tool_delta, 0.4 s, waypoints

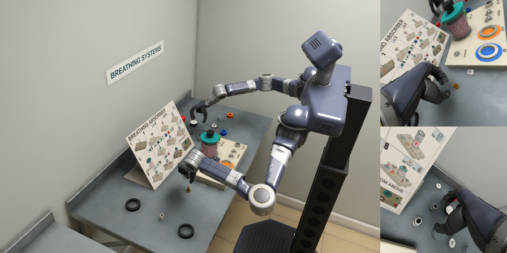R 80 981 1539, 0 100 -1, -86 0 51, 57, tips 15 11 124, 24 83 125, 6 83 125, -10 41 66, -21 39 59. L 31 1000 1053, 0 100 0, 24 0 -97, 20, tips 15 -30 124, 24 -64 125, 6 -64 125, -10 -40 66, -21 -39 59. Base. Camera 1928, 2 56 83, 100 -3 0

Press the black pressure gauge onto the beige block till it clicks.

R427570556500500492499t500500500i500500500m500500500r500500500l500500500 L500500500500500500499t500500500i500500500m500500500r500500500l500500501 B500500500
